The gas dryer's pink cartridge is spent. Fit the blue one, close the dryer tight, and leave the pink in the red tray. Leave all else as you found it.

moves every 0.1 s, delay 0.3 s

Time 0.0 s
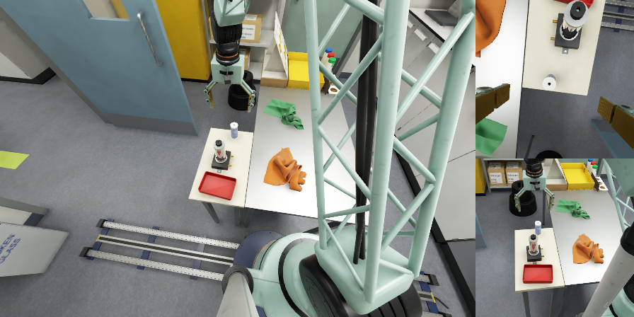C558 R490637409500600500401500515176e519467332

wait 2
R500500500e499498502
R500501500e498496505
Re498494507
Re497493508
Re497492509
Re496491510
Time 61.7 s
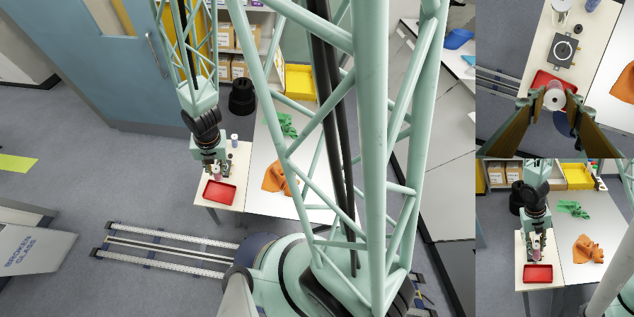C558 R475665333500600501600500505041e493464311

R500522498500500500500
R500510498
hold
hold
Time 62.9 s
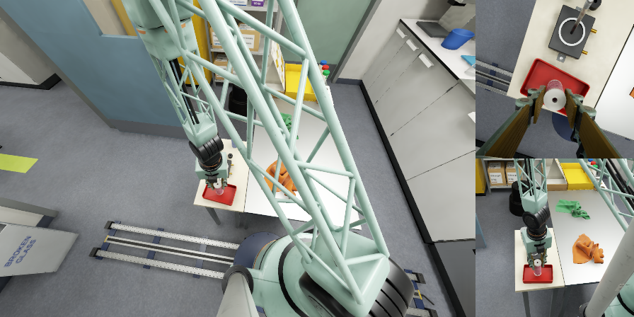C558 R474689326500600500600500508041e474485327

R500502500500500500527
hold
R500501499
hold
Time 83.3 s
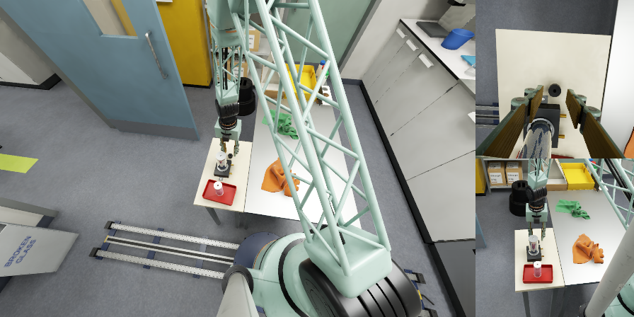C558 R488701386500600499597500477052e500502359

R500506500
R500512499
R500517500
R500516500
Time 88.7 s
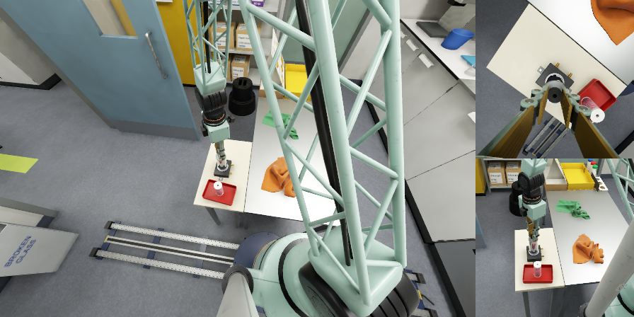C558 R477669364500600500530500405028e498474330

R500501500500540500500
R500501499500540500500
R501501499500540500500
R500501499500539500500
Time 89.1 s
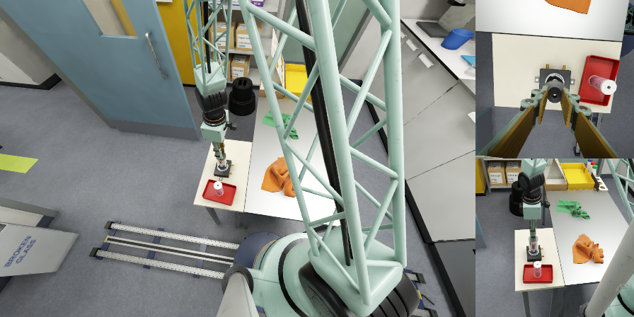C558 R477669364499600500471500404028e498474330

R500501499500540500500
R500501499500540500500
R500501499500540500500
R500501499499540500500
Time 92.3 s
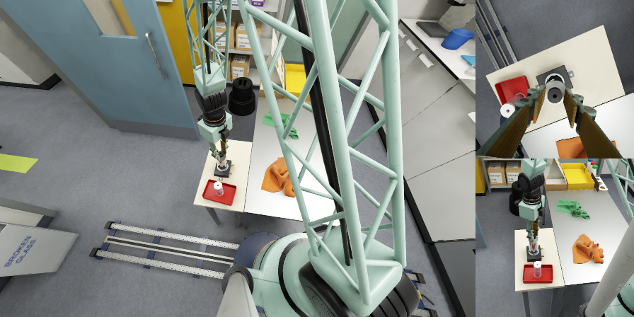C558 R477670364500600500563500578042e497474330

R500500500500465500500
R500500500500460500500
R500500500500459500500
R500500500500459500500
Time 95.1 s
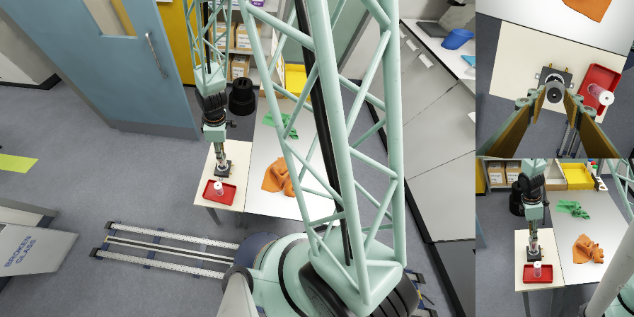C558 R477670364500600500506500400042e498474330

R500500500500459500500
R500500500500459500500
R500500500500459500500
R500499500500460500500
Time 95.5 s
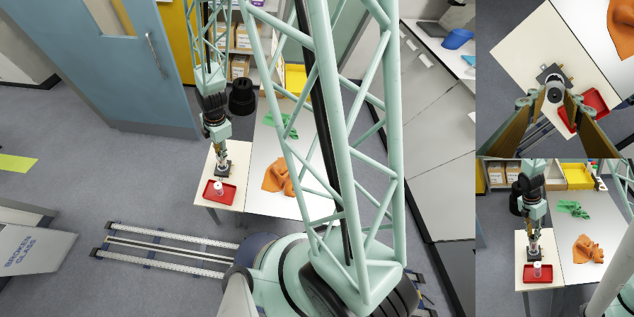C558 R477670364500600500563500423042e498474330

R500499500500460500500
R500500500500462500500
R500500500500476500500
hold
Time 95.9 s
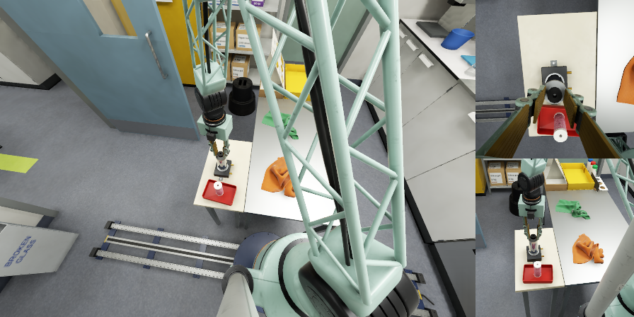C558 R477669364500600500597500474042e498474330

hold
R500501500500501500460
R500501500500501500460
R500500500500500500460
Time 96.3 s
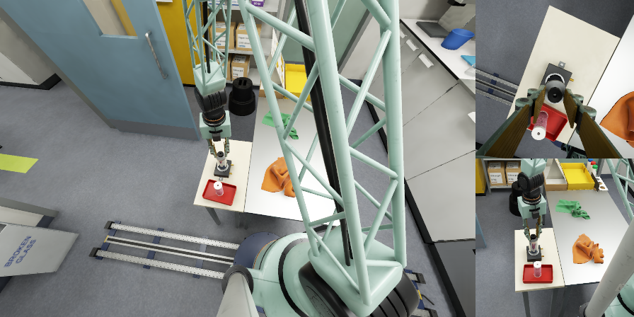C558 R477669364500600500599500512042e498474330

hold
R500499500500503500500
R500499500500518500500
R500499500500533500500
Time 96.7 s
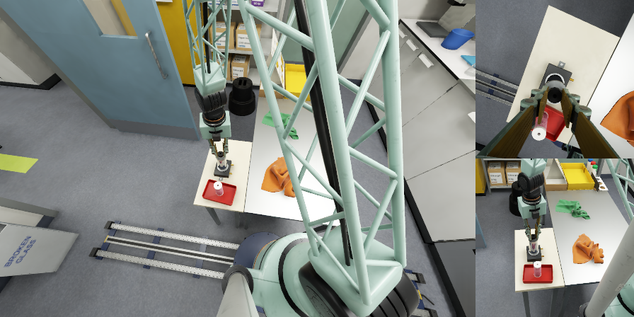C558 R477670364500600500599500511029e498474330

R500500500500540500500
R500500500500541500500
R500500500500541500500
R500500500500540500500
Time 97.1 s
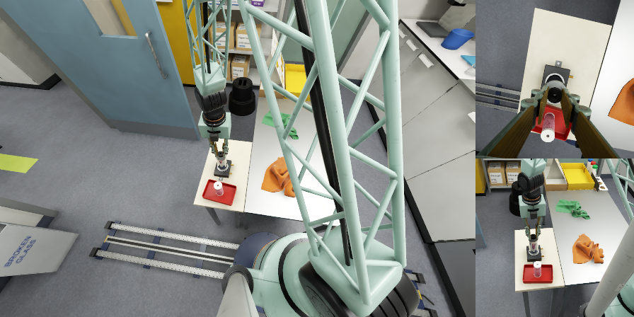C558 R477670364500600500599500485028e498474330

R500500500500540500500
R500500500500541500500
R500500500500541500500
R500500500500541500500
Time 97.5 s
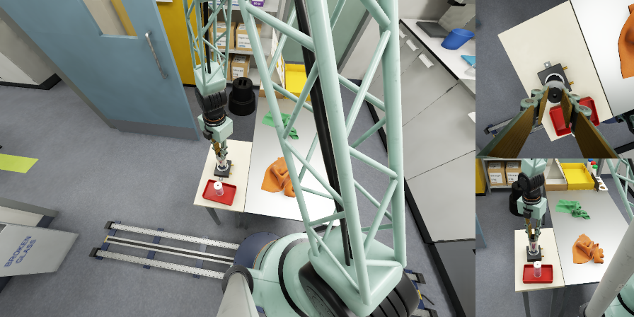C558 R477670364500600500571500430028e498474330

R500500500500541500500
R500500500500541500500
R500500499500540500500
R500500499500541500500
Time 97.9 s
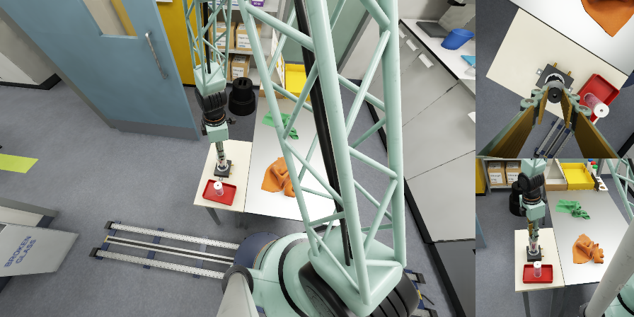C558 R477670364500600500517500401028e498474330

R500500499500541500500
R500500499500541500500
R500500499500540500500
R500500499500540500500
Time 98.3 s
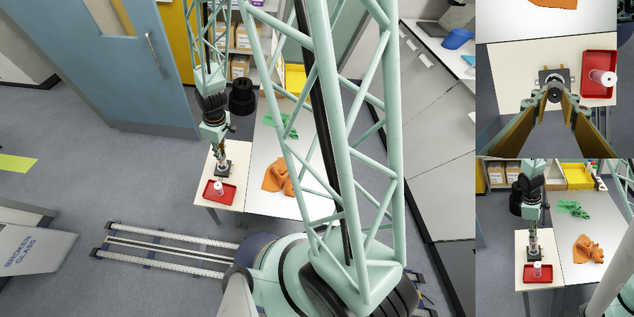C558 R477670364500600500463500407028e498474330

R500500499499541500500
R500500499499541500500
R500500499500541500500
R500500499500541500500
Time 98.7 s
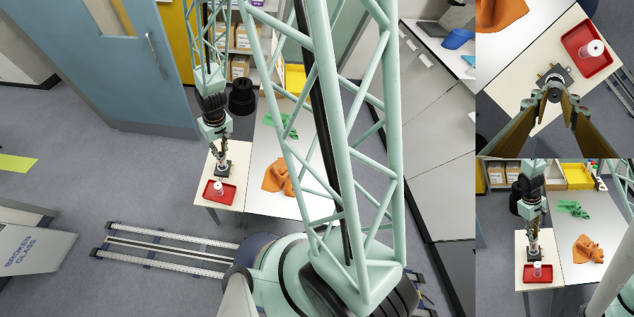C558 R477670364500600501412500452028e497474330

R500500499500541500500
R500500499500541500500
R500500499500541500500
R500500499500541500500
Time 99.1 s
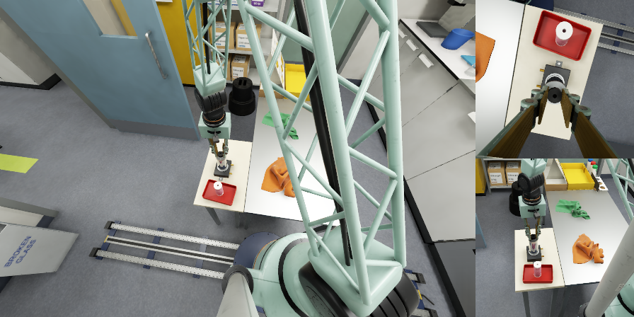C558 R477670364500600500401500513028e497474330

R500500499500541501500
R500500499500540500500
R500500499500540500500
R500500499500541501500
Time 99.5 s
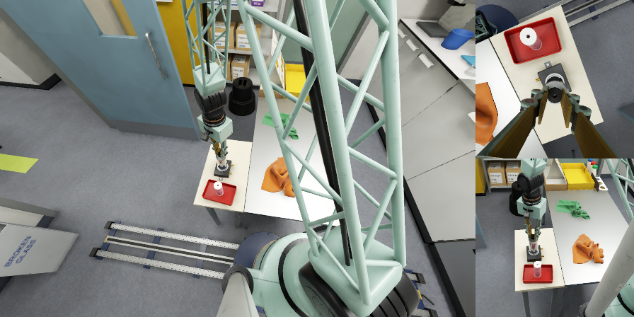C558 R477670364500600500428500569028e497474330

R500500499500541501500
R500500499500541501500
R500500499500541500500
R500500500500541500500
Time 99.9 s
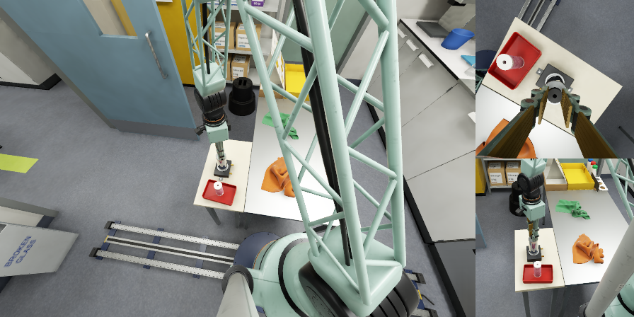C558 R477670364500600500481500598028e497474330

R500500500500540501500
R500500500500527500500
R500500500500510500500
hold
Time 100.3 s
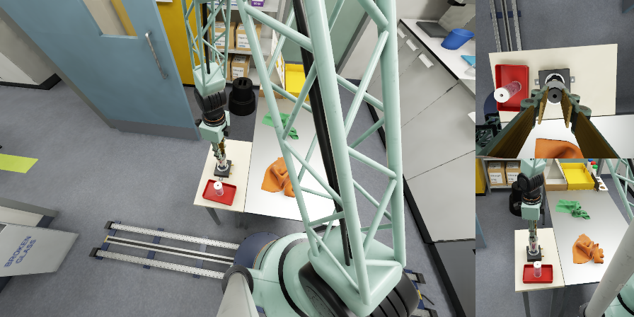C558 R477670364501600500535500594028e497474330

hold
R500500500500500500513
hold
hold
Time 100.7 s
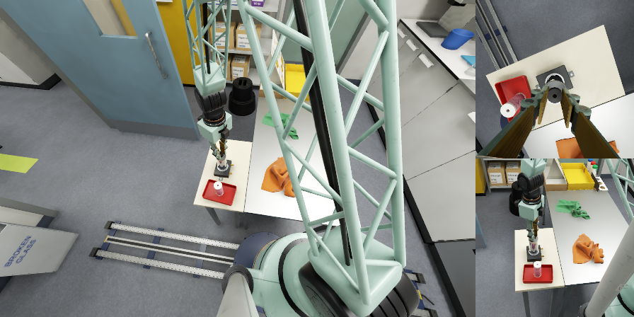C558 R477670364500600500563500578028e497474330

hold
R500500500500493500500
R500500500500478500500
R500500500500464501500
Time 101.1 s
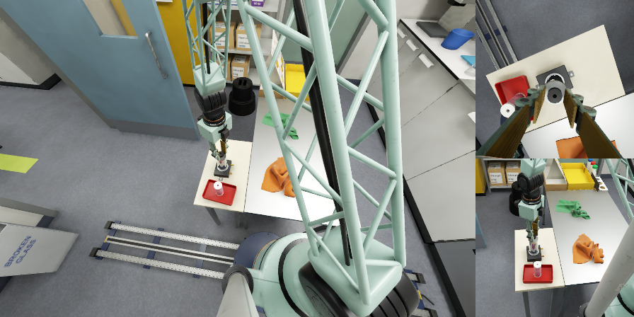C558 R477670364500600500563500578042e497474330

R500500500500459501500
R500500500500459500500
R500500499500459500500
R500500500500459500500
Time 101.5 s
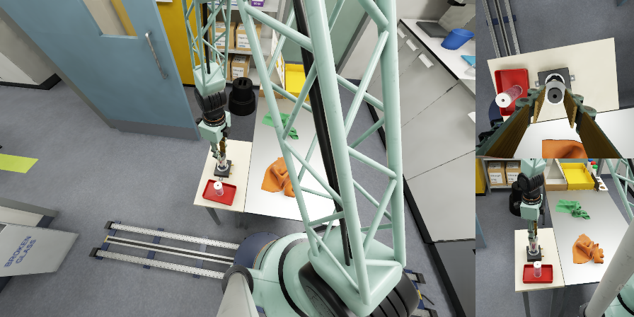C558 R477670364500600500537500593042e498474330

R500500500500459500500
R500500500500460500500
R500500500500460500500
R500500500500459500500
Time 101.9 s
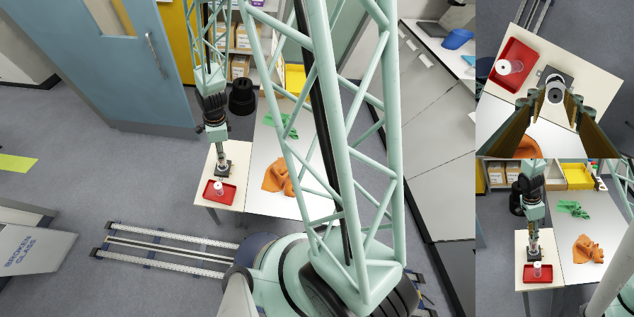C558 R477670364500600500475500597042e497474330

R500500500500459500500
R500500500500460500500
R500500500500460500500
R500500500500459500500
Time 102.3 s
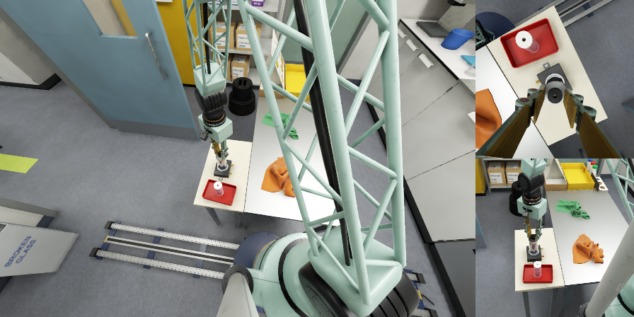C558 R477670364500600500423500564042e497474330

R500500500500459500500
R500500500500459500500
R500500500500459500500
R500500500500460500500
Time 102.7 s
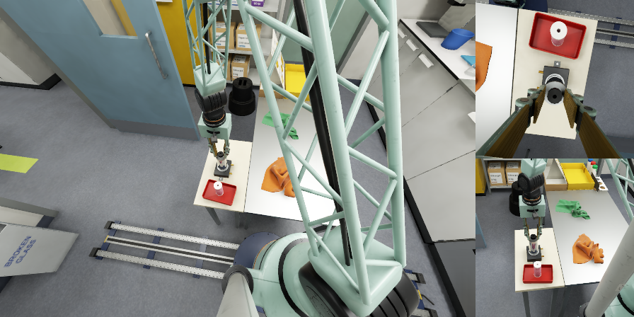C558 R477670364500600500400500507042e497474330

R500500500500460500500
R500500500500459500500
R500500500500459500500
R500500500500460500500
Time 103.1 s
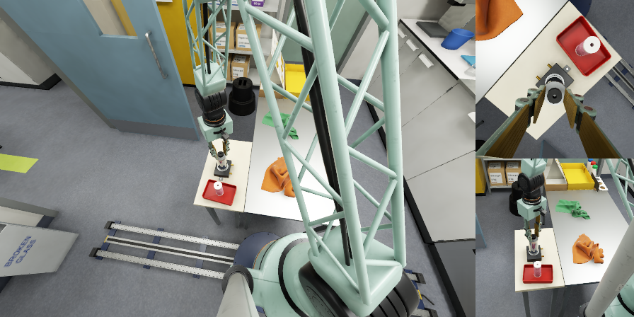C558 R477670364500600500415500447042e497474330

R500500500500459500500
R500500500500459500500
R500499500500459500500
R500499500500459500500
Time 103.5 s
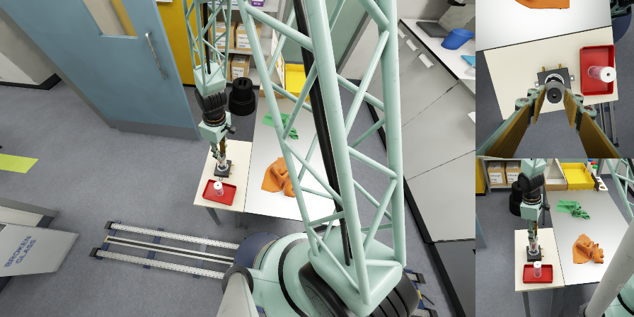C558 R477670364500600500462500408042e497474330

R500500500500460500500
R500501500500460500500
R500500500500459500500
R500499500500459500500
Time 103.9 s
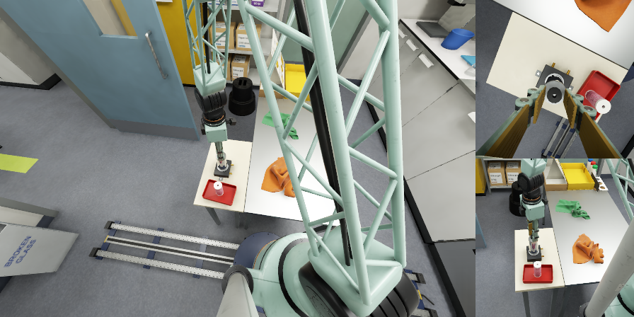C558 R477670364500600500524500403042e497474330

R500500500500460500500
R500500500500460500500
R500500500500459500500
R500500500500459500500
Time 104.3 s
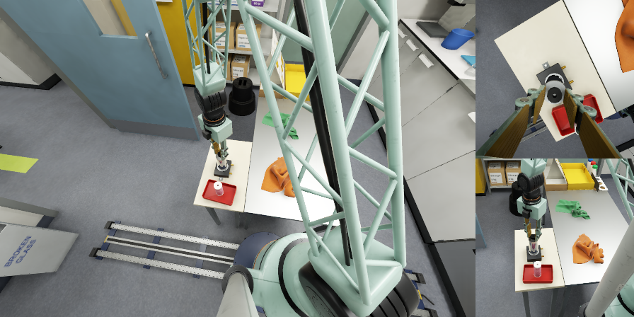C558 R477670364500600500571500429042e497474330

R500500500500463500500
R500500500500478500500
hold
hold
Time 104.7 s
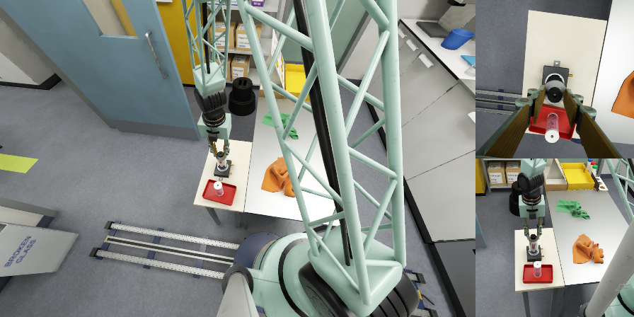C558 R477670364500600500600500492042e497474330

R500500500500501500460
R501500500500501500460
R500500500500500500460
R500500500
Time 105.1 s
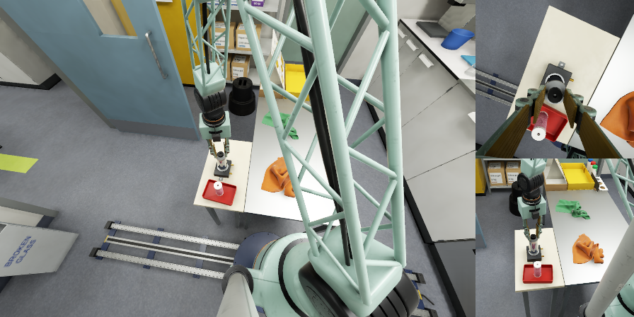C558 R477670364500600500599500511042e497474330

hold
hold
R500500500500504500500
R500500500500519500500
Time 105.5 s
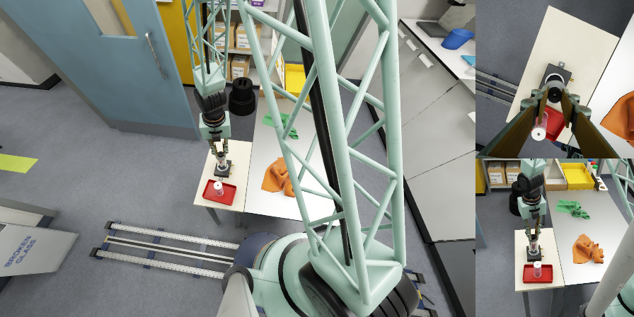C558 R477670364500600500599500511028e497474330

R500500500500534500500
R500500500500540500500
R500500500500541500500
R500500500500541500500
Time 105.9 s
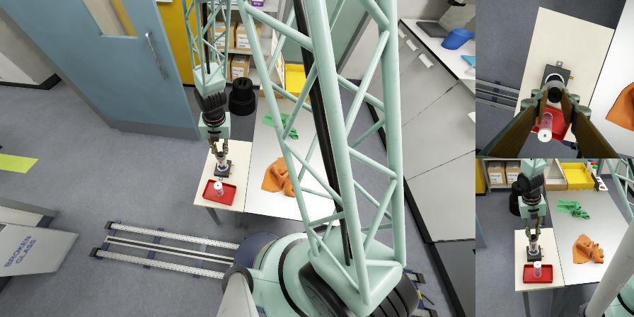C558 R477670364500600500600500491028e497474330

R500500500500541500500
R500500500500541500500
R501500500500541500500
R501500500500540500500
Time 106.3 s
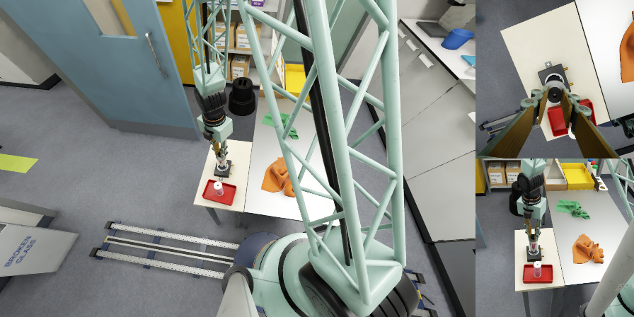C558 R477670364500600500576500435028e497474330

R501500500500540500500
R501500500500541500500
R501500499500541500500
R501500499500541500500
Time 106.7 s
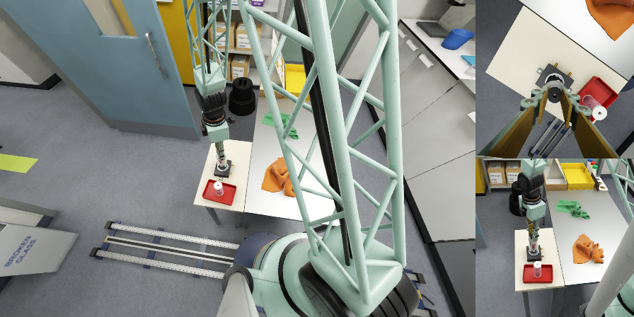C558 R477670364500600500523500403028e498474330

R501500499500541500500
R501500499500541500500
R501500499500540500500
R501500499500540500500
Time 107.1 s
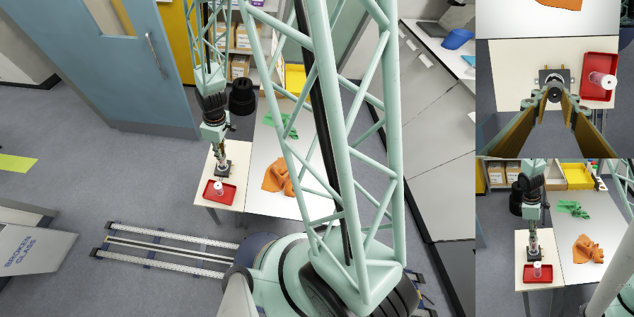C558 R477670364500600500462500408028e498474330

R500500499500541499500
R500500499500541500500
R500500499500541500500
R500500499500540500500
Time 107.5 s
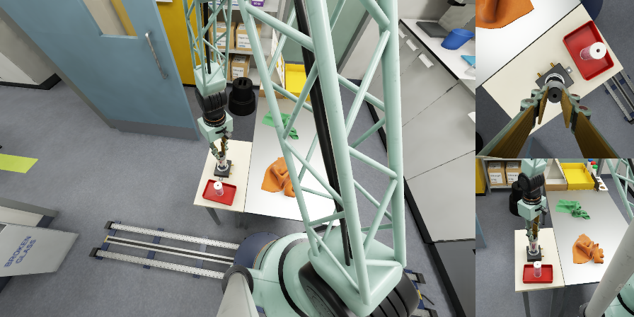C558 R477670364500600500415500447028e498474330

R500500499500540500500
R500500499499541500500
R500500499500541500500
R500500499500541500500
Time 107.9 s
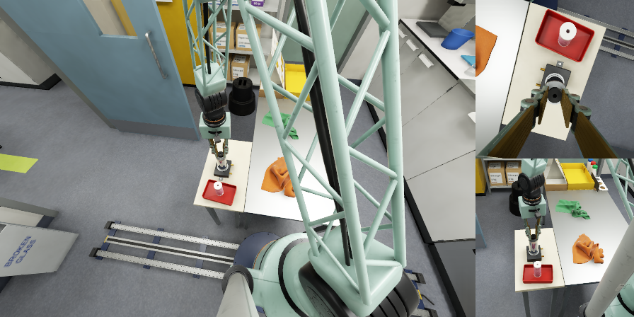C558 R477670364500600500400500507028e498474330

R500500499499541500500
R500500499499541500500
R500500499500540500500
R500500499500541500500
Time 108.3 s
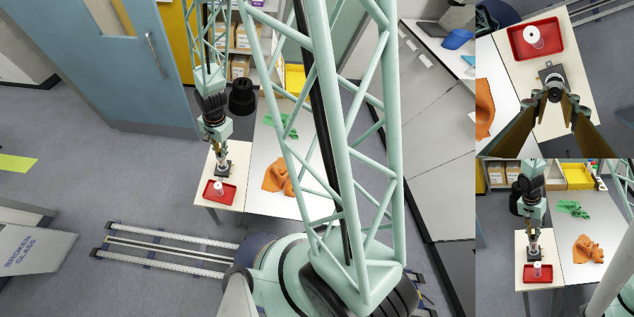C558 R477670364500600501418500558028e497474330

R500500499500541500500
R500500499500541501500
R500500499500541501500
R500500500500540500500
